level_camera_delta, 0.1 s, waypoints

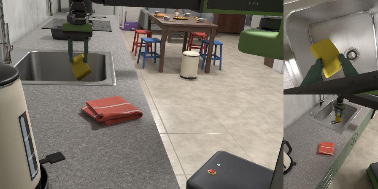R -240 305 1150, 0 100 0, -99 0 -12, 47. Camera 1261, 2 36 93, 100 -6 0

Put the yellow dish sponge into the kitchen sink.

R500537500499500500499
